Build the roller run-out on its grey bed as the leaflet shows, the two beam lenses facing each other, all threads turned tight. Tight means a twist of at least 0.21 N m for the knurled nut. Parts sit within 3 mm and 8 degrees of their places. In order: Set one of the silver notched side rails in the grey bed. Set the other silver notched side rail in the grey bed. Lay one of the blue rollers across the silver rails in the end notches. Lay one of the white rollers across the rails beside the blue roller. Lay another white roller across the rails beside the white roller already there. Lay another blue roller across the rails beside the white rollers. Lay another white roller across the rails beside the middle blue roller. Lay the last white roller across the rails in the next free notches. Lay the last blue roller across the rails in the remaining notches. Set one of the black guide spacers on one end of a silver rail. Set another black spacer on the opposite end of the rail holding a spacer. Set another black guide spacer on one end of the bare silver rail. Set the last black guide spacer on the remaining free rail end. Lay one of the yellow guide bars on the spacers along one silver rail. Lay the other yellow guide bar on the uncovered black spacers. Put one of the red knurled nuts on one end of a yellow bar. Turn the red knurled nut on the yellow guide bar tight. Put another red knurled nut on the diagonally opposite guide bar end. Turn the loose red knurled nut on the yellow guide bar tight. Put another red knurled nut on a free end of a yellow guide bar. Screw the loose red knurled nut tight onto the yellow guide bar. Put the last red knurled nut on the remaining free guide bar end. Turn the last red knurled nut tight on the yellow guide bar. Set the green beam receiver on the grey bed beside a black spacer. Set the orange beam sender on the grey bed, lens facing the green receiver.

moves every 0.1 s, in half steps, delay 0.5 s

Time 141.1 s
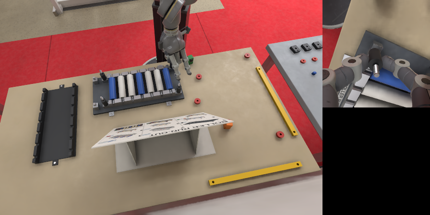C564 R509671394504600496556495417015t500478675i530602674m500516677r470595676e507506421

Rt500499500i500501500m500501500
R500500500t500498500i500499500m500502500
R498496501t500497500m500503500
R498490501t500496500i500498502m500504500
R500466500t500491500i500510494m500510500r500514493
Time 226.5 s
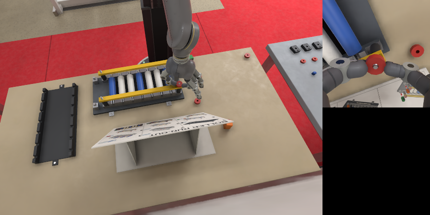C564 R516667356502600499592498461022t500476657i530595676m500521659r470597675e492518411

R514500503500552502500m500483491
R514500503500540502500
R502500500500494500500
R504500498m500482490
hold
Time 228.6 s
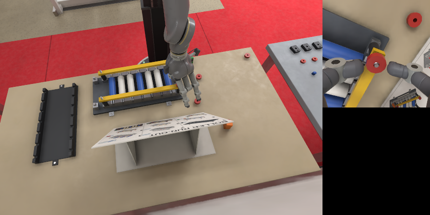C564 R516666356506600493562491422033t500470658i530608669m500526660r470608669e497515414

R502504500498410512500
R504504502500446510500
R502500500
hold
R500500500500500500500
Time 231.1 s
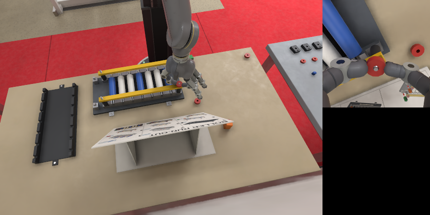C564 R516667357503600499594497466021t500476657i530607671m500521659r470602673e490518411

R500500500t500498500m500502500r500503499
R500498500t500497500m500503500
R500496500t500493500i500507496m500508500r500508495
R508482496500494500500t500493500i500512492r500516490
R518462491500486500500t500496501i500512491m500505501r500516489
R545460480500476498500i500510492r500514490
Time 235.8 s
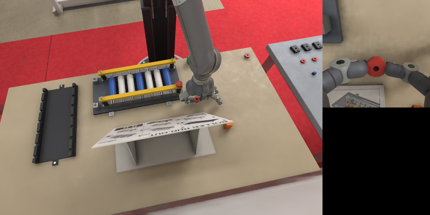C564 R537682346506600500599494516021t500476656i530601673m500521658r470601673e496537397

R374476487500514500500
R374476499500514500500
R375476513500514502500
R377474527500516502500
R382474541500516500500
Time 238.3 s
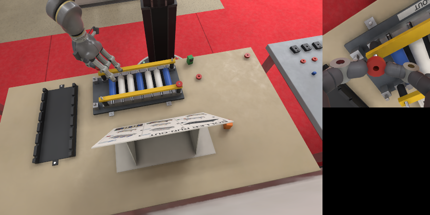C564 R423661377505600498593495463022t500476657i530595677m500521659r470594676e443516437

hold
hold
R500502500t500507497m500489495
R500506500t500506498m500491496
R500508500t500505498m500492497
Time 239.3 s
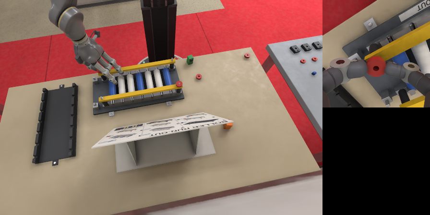C564 R423665377505600500593495463022t500476657i530595677m500521659r470594676e442518435

R498500498500608500500
R498500498500606502500
R498500500500606502500
R498500500500606500500
R498502500500606500500
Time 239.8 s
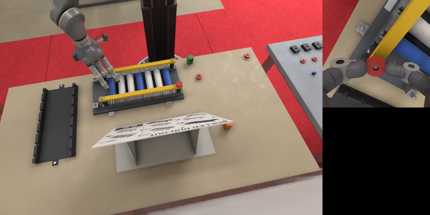C564 R423666377504600497560495420023t500476657i530595677m500521659r470594676e446517432

R498500500500606500500
R498500500500606500500
R498502500500606500500
R498500500500606500500
R498500500500606500500
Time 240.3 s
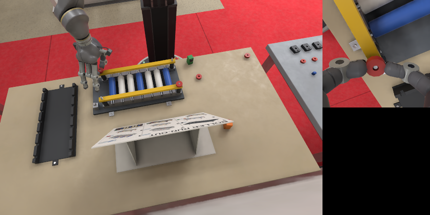C564 R423666377499600495462495408023t500475657i530595677m500521659r470594676e458516425

R498502500500606502500
R500500500502606500500
R500500500502606500500
R500502500500606500500
R500500500500604500500t500507498m500491496
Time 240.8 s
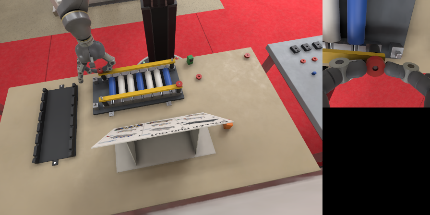C564 R423666378496600498401496485023t500475657i530595677m500521659r470594676e471517416

R500500500502606500500e537532471
R500502500502606500500
R498500500500606500500
R500500500500606500500t500505498m500492496
R500502500500598500500
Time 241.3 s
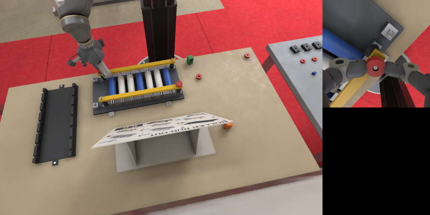C564 R423666378496600502436496577023t500475657i530595677m500521659r470594676e485524407

R500502500500560500500
R500500502500520500500m500492497
hold
Rm500491496
Rt500504498m500493497
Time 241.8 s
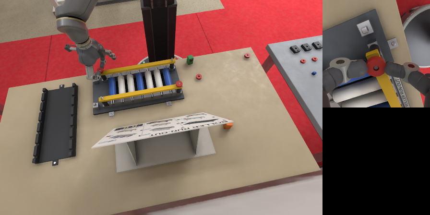C564 R424666377500600505533496594022t500476657i530595677m500521660r470594676e495533399

R500500502500498498500t500501499m500498499
R500498502502488498500t500499500m500501500
R500498502504450498500t500498500m500502500
R500498502508412496500t500497500m500503500
R498498500508396496500t500497500m500503500
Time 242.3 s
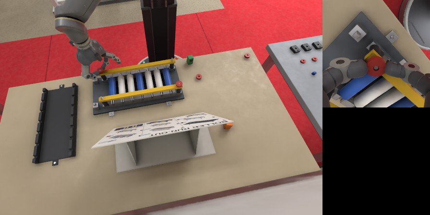C564 R424666377501600504557496582023t500476657i530595677m500522659r470594676e497536397

R500498500506394496500
R500498500504394498500
R500498500500394500500i500514493m500501500r500514493
R498498500498394500500i500520488r500517491
R498498502498396500500i500520487m500501500r500517490
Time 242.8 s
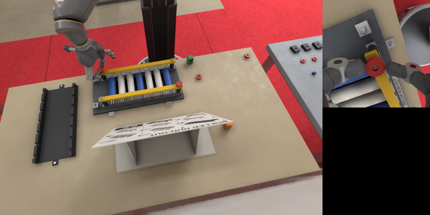C564 R423666378500600509513491599029t500472657i530595677m500524660r470595676e494534399

R498500500500396500500i500516488r500516489
R500500500500396500500i500511491r500513490
R500500500500396500500r500509493
R498498500500396500500
R500500500500396500500i500502499
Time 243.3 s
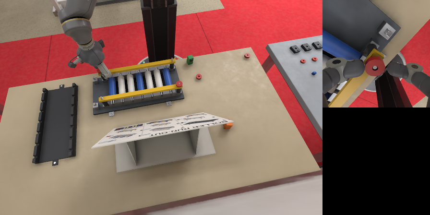C564 R423665378492599507422489561032t500471657i530609669m500526660r470608669e487525406

R500500498500396498500r500501499
R500500500500396498500
R500498498500396498500
R500500500500396498500
R500500500500396500500
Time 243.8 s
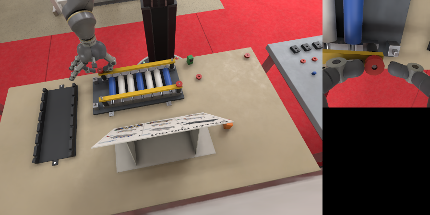C564 R422665377489599497407489465033t500471657i530623658m500527660r470624658e474516416

R500500500500396500500t500500501i500500499
R502500500500396498500
R502500500500396498500i500502498
R500500500500396500500i500503497
R502504502506396504500i500503497
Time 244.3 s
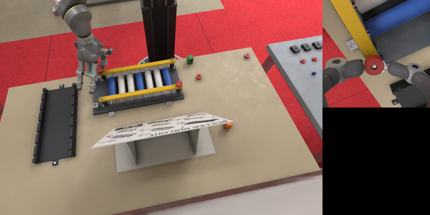C564 R423665377497599490481490402033t500471657i530624658m500527660r470624657e456514428

R502504500508404508500i500505496
R502504498506440506500
Ri500505496
hold
hold
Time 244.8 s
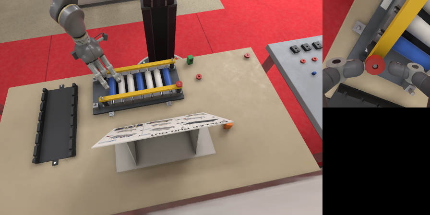C564 R423665377506600493573491433033t500471658i530621660m500527660r470625657e441517437

R500500500500504502500t500504500m500496500
R500500502500508504500t500505500m500495500
R502500502500510502500m500495500
R502500500500518500500t500504500m500496500
R500500500500554500500t500500499i500499501m500498499r500499500
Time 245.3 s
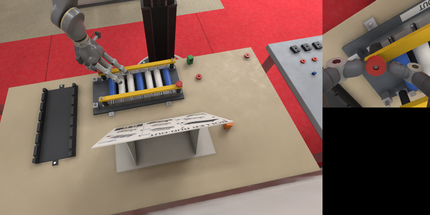C564 R423666377504600499593496463033t500471658i530625657m500527660r470625657e439519436

R500500500500594500500t500502498i500496504m500494497r500496504
R500500498500612500500t500504496i500493506m500491495r500493506
R498500500500614500500t500505497i500491507r500492506
R498498500500614500500t500507497i500490508m500490496r500492506
R498498500500614500500i500493505r500492506
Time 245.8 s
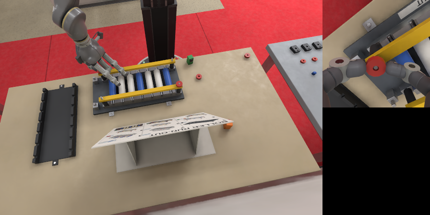C564 R423666377502600498587497450025t500474659i530625657m500522660r470624657e441519435

R498498500500614500500r500492505
R500498500500614500500t500506498i500498501m500491497r500492505
R500500502500612500500i500497502m500492497r500492505e539502473
R500500502500614500500t500505498i500495503m500493497r500492505
R500500502500614500500m500494497r500492505
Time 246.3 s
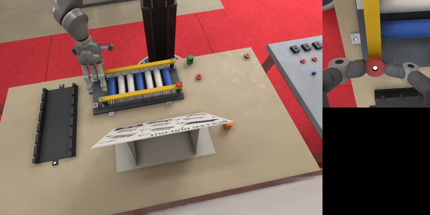C564 R423666377500600497497497400023t500474657i530611668m500520659r470615665e451516428

R500500500500614500500t500504498r500494503
R500500500500614500500i500497501m500495498
R500500500500612500500i500497501r500498501
R500500500500614500500i500497501r500497501
R500500500500614500500i500495502
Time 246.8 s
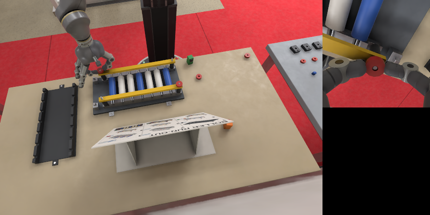C564 R423666377497600498409497458023t500474658i530606672m500520660r470602673e463516421

R500500500502614500500i500495502
R500500500502614500500i500495502e539524471
R500500500500612500500
R500500500500614500500
R500500500500614500500
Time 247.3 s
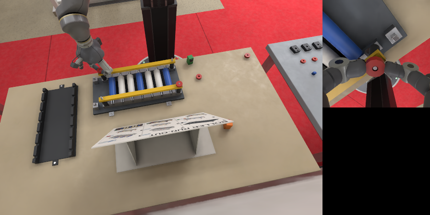C564 R423666378498600501422497562023t500474658i530601674m500521660r470596676e476520412

R500500500500604500500
R500500500500564500500
R500502500500522500500
hold
hold
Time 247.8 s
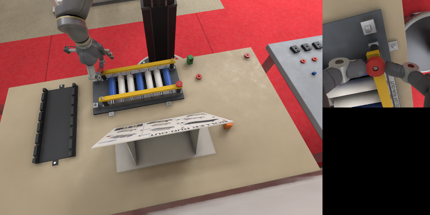C564 R423666378500600503520497598023t500475658i530595676m500521660r470595676e488527404

R500498500500496500500t500503499m500495498
R500498500502488500500t500501500m500498500
R498498502506450498500t500499500m500501500
R498498502510410496500t500498500m500502500
R498498500510394496500t500497500m500503500
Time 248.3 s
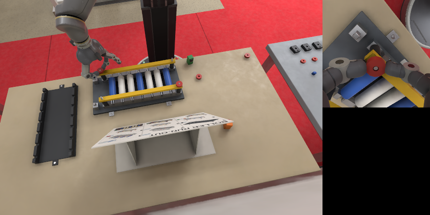C564 R424666377501600502557498582023t500475658i530595676m500521660r470595676e493532400

R500498502508394498500t500496500m500503500
R500498500504394500500
R500498500502394502500t500499500i500505497m500502500r500505497
R498500502500396500500i500517491r500516491
R500500500500396500500i500520488m500501499r500520488
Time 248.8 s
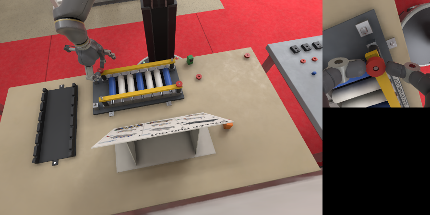C564 R423666378500600508513492599027t500473658i530595676m500524661r470595676e490530401

R498500500500396500500i500516490r500519488
R500500500500396500500i500512491r500514490
R500500500500396500500i500509493
R498498498500396500500i500507494r500506495
R500498500500396498500
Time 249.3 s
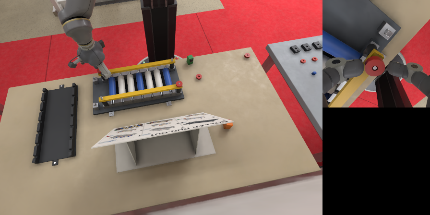C564 R423666378492599507422489562033t500470658i530606671m500527661r470604671e483523408

R500498500500396498500
R500500500500396500500i500501499e428492549
R500500498498396500500
R500500500500396498500i500501500
R500500500500396498500
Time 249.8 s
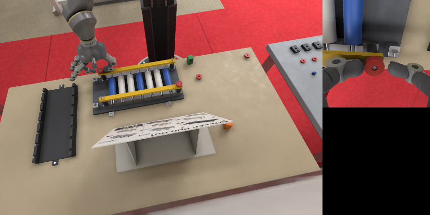C564 R422666377489599497407489465033t500470658i530623658m500527660r470623658e471516417

R502500500500396498500
R502500500500398498500
R500500500500396500500
R500502500500394500500
R502504500506396504500
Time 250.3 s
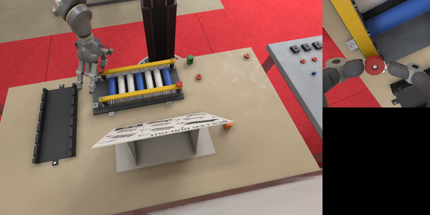C564 R423666377497599490481489402033t500470658i530625656m500527660r470624657e453514430

R502504500508404510500
R502502498506440508500
R500500500
R500500502
hold
